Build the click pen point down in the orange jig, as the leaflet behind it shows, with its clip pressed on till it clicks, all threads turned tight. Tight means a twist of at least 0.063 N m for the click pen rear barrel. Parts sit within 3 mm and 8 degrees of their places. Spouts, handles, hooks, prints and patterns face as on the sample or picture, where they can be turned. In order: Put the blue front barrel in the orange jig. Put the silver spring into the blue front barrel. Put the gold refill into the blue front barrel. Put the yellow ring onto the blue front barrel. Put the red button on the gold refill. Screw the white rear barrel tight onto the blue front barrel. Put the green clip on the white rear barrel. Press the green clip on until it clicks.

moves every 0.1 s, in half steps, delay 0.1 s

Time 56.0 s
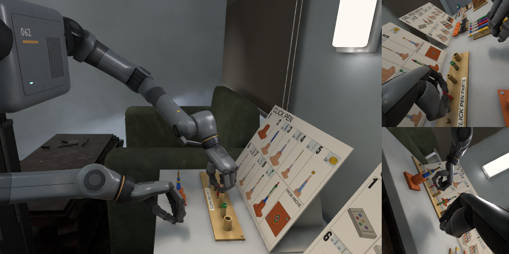C518 R491600389556582487574458552000t517541623i524552625m506550624r487551621e364561356 L524605430500600500433500574000t517464608i525446609m506456574r487460566e448530508

Lm500500497
Li499506497m500500497r500500497
Ri500497499 L500494500m500500497r500500497
L500484500t502494497m500500497
L492470499m500500497r500500497
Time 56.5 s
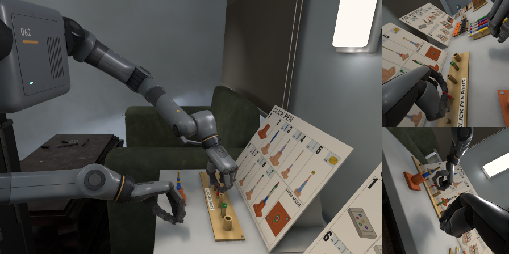C518 R491600389556582487574458552000t517541623i524552624m506550624r487551621e364561356 L524605430500600500433500574000t517462607i525446608m506456569r487460561e448530509

L480460499498500498500i500507497m500500497
L459452498498502498500
L437446495495504497500m500500497r500499498
L420444493495506497500
L414444492495504497500
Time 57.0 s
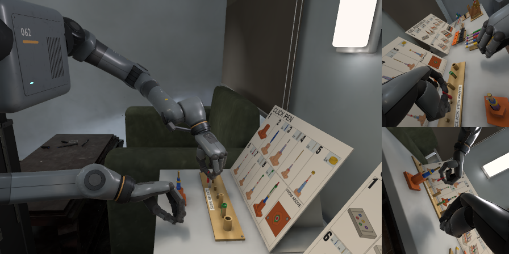C518 R491601389556582487574458552000t517541623i524552624m506550624r487551621e364561356 L514592429503600498434504575000t517463607i525447609m506456565r487459558e444528517

L416444492494504497500t502493497m500499499r500499499
L420450493494506497500
L439470494e474490528
L463502497498502498500e484500512
L483516496e490508501
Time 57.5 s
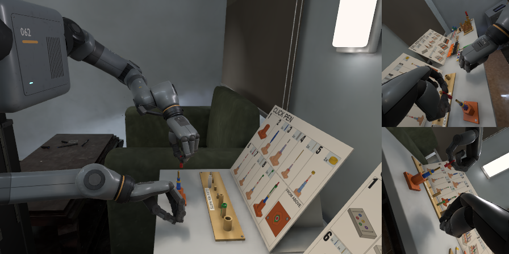C518 R491600389556582487574458552000t517541623i524552624m506550624r487551621e364561356 L494580427506600493437509577000t517463607i525447609m506455563r487458557e434526527

L496510499
hold
hold
L500500500
L500502500500500502500
L500502500503500504500
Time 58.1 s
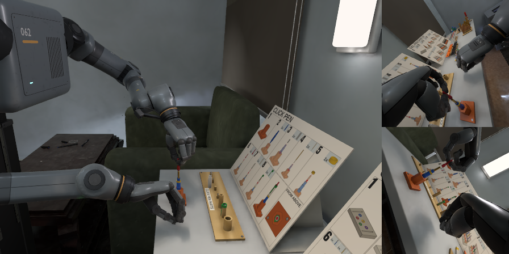C518 R491600389556582487574458552000t517541623i524552624m506550624r487551621e364561356 L493582427506600493437510577000t517463607i525447609m506455563r487458557e432527528

L502502502505500505500
L502504502505500505500
L502504500
Ri500498499
hold
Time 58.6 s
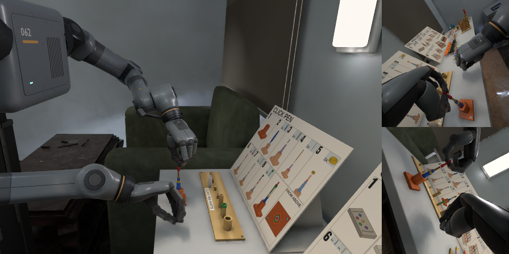C518 R491600389556582487574458552000t517541623i524552624m506550624r487551621e364561356 L493583427503600495437505578000t517463607i525447609m506455563r487458557e434526527

hold
hold
L498500500
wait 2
L500502500
hold
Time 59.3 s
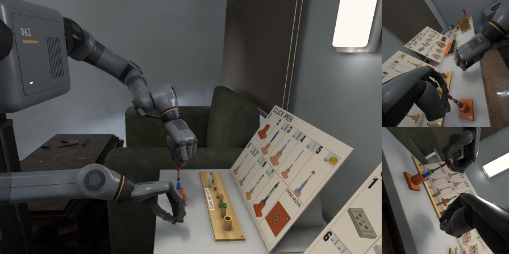C518 R491600389556582487574458552000t517541623i524552624m506550624r487551621e364561356 L493583427503600495437505578000t517463607i525447609m506455563r487458557e434526527

L500504500
Ri500497500 L500504500
hold
Ri500497499
hold
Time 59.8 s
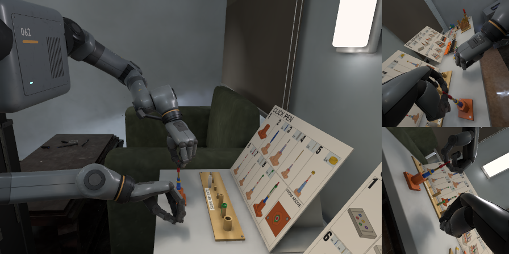C518 R491600389556582487574458552000t517541623i524552625m506550624r487551621e364561356 L493584427503600495437505578000t517463607i525447609m506455563r487458557e434526527

hold
L500504500
L500508500
hold
L500502500
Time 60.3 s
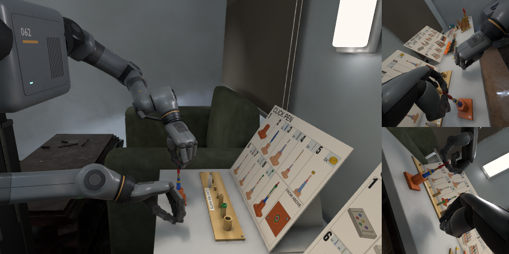C518 R491600389556582487574458552000t517540623i524552625m506550624r487551621e364561356 L493585427503600495437505578000t517463607i525447609m506455563r487458557e434527526

hold
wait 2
Li499507495r500499499
Lt502494498i500507496
Lt502497502i500501503m500501504r500499500
Lt500510512i501483515m500502521r500500502
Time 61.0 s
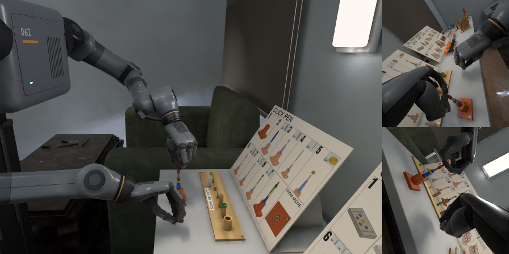C518 R491600389556582487574458552000t517540623i524552625m506550624r487551621e364561356 L493585427503600495437505578000t517463607i524447609m506455564r486457556e434527526

Lt497531517i503462518m500484549r500501505
Lt499545512i504455510m500452554r500503507
Lt501534503i503466498m500437536r500501505
Lt502520497m500452512r500501505
Lt501510498r500500504
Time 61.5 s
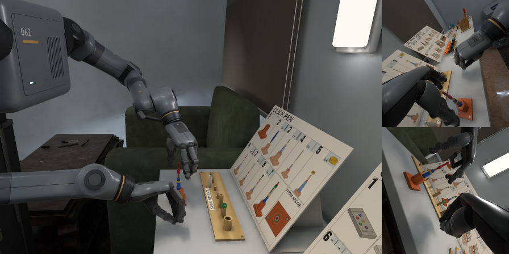C518 R491600389556582487574458552000t517540623i524552625m506550624r487551621e364561356 L493585427503600495437505578086t517505624i528400625m506406625r487459563e434527526

Lt500505499
Lt500503499
Lt500499500i500498499
L500486500t500494502i500504500m500506500
L498466500t500488502i499509500m500511500
L503456504500494500500t500487501i499508499m500511500
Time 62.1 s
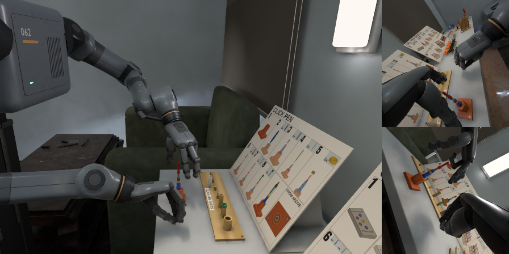C518 R491600389556582487574458552000t517540623i524552625m506550624r487551621e364561356 L493584427503600495437505578096t517511622i528402626m506395625r487459567e434526527

L511460509500486502500t500490500m500511500
L527482518502470502500t500491500i500505499m500511500
L543512532502454502500t500489500i499510500m500512500
L550530539503444504500t500489500i499511500m500512500
L552536539503442504500t500490500i499510500m500512500
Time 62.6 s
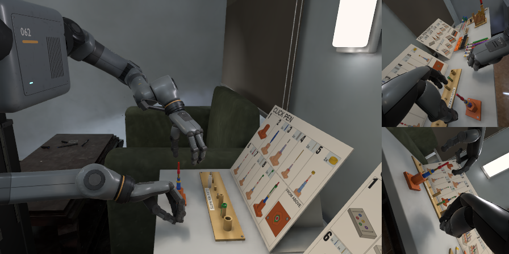C518 R491600389556582487574458552000t517540623i524552625m506550624r487551621e364561356 L498578431502600497422504562062t517493624i527414625m506414625r487459567e434527527

L552536537502442502500t500491500i499511500m500512500
L552536537502442502500t500491500i499512500m500512500e502534469
L548538538502444502500t500491500i499506500m500506500e507530467
L547540536502446502500t500500499i500503499m500502499e509530462
L536538527502458502500t500495499i500505499m500504499r500500499e507524467
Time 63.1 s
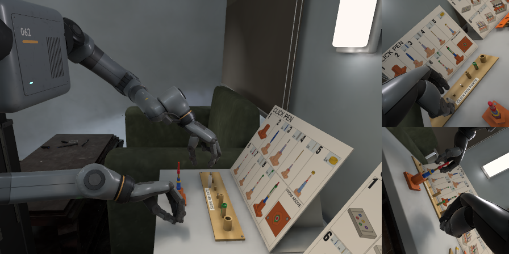C518 R491600389556582487574458552000t517540623i524552625m506550624r487551621e364561356 L512588442500600499401501512030t517478624i525431625m506431625r487459567e433537519

L520534513502478500500t500497500i500502500m500501500r500501500
L507526505502492500500t500497500m500501500
Ri500498499 L500512500500498500500t500493498i500503499m500503499r500500498
Lt500499500i500501500m500501500r500499500
Li500499500m500499500r500500501
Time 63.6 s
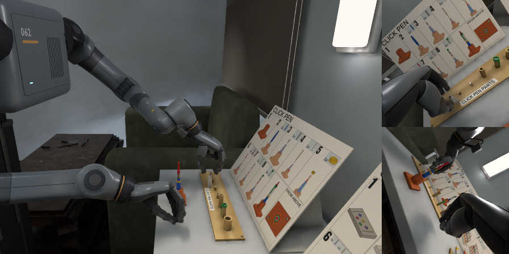C518 R491600389556582487574458552000t517540623i524552625m506550624r487551621e364561356 L517595446500600500400500492022t517473623i525434624m506434624r487460566e434541513

L500500500
L500508500
L500522498
L500530498
L500532498
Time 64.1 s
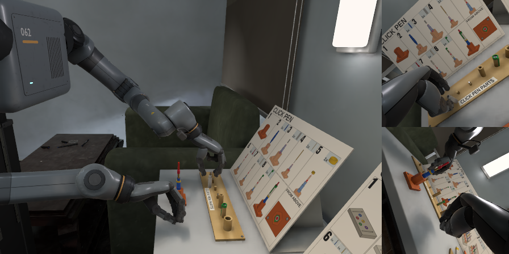C518 R491600389556582487574458552000t517541623i524552624m506550624r487551621e364561356 L517599446500600500400500492024t517474624i525433625m506433624r487460567e434541513

L500524498
L498510500
hold
hold
Lt500499500
Lt500495500i500505500m500504500
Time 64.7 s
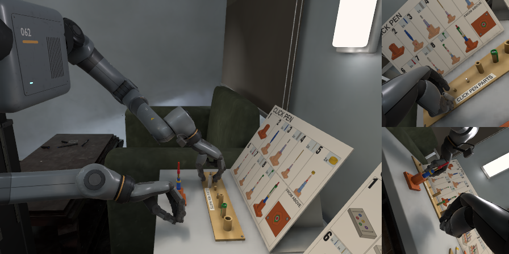C518 R491600389556582487574458552000t517541623i524552624m506550624r487551621e364561356 L517602445500600500400500492024t517474624i525433625m506433624r487460567e433543512

hold
Lt500495500i500505500m500504500
Ri500497499 Lt500496500i500505500m500504500
Lt500496500i500505500m500504500
Lt500496500i500505500m500504500
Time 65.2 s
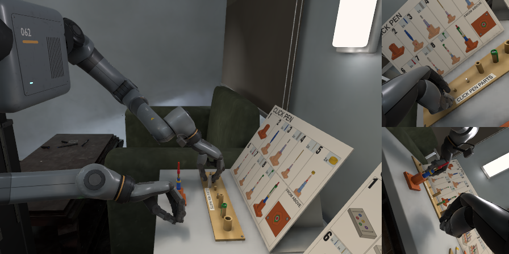C518 R491600389556582487574458552000t517541623i524552624m506550624r487551621e364561356 L517602445500600500400500492011t517467624i525440625m506439624r487460567e433543512

Lt500496500i500505500m500504500
Li500502500m500504500
Lt500501500i500500499m500505501
Lt500498499i500503499m500500499
Lt501491497i500506498m500502498r500500499
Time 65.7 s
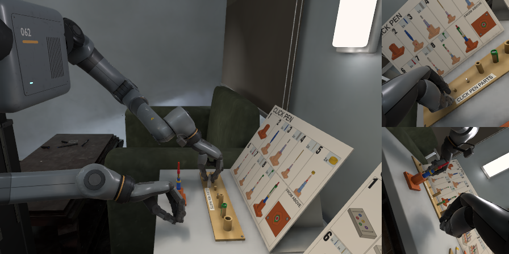C518 R491600389556582487574458552000t517541623i524552624m506550624r487551621e364561356 L517602445500600500400500492006t517466624i524443625m506444625r487460567e433543512

Lt501486495i499507498m500503497r500500497
Lt501487496
Lm500504498r500500497
L500492500i499507498m500505498r500500497
L498478498r500500497
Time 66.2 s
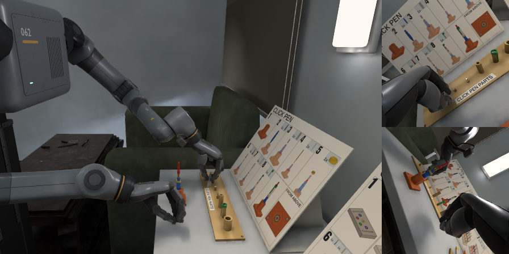C518 R491600389556582487574458552000t517541623i524552624m506550624r487551621e364561356 L517602445500600500400500492002t517463623i524444625m506443624r487460563e433543512

L489462491500488500500r500500497
L475450481500472500500
L462444471500458500500t502488496r500500497e508514469
L455438464500450500500t502487496i499508497m500506497r500499497
L452436462500446502500t502485495m500507497
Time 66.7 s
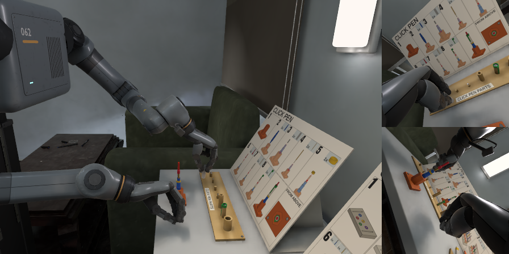C518 R491600389556582487574458552000t517541623i524552624m506550624r487551621e364561356 L511590441500600500405500469002t517463623i524445625m506443624r487460559e434544509

L450436461500444502500r500499499
L457444468502452502500r500499499
L467456468500468502500r500499499e547474473
L476468471500476502500e605394526
L478474485502476502500e624340535
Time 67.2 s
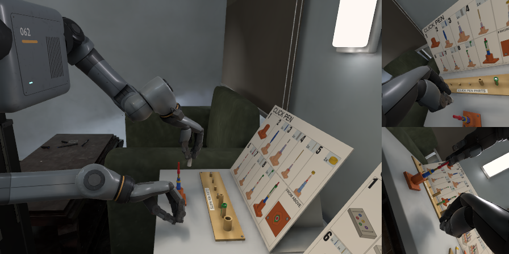C518 R491600389556582487574458552000t517541623i524552624m506550624r487551621e364561356 L500575431501600499425500434002t517462623i524445625m506443624r487458557e440547495

L477474495502472502500e597352513
L470470486501466504500e572372482
L464466477501462504500e559382461
L473482484500472502500e535422465
L487508492500486502500e514468482
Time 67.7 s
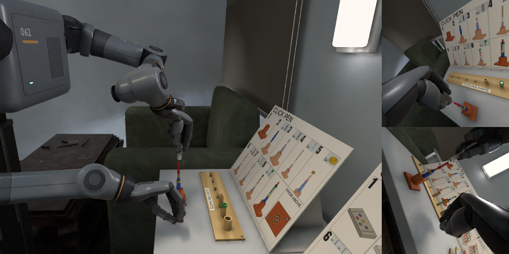C518 R491600389556582487574458552000t517541623i524552624m506550624r487551621e364561356 L493568427501600500447501415002t517462623i524445625m506443624r487458556e464511495

L496514501e505490491
hold
L500500500
L500500498
hold
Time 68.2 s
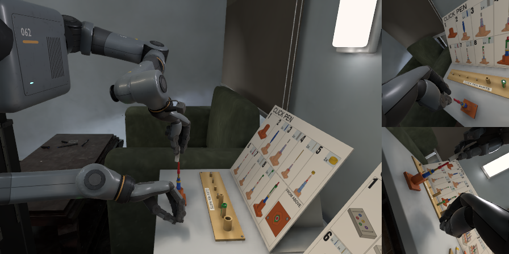C518 R491600389556582487574458552000t517541623i524552624m506550624r487551621e364561356 L492570427500600500450500414002t517462623i524445625m506443624r487458556e466506492

L502502500500500498500
L504502499499500494500e503488495
L502508498499500492500e505482493
L502514498499500494500e505484493
L502524500
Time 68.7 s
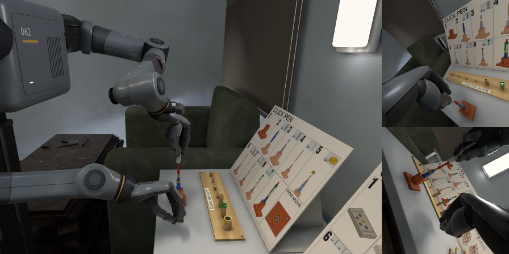C518 R491600389556582487574458552000t517541623i524552624m506550624r487551621e364561356 L493571426504600500450502414002t517462623i524445625m506443624r487458556e466504492

L502528500
L500528500
L500526500500500498500
L498524500
L500520500
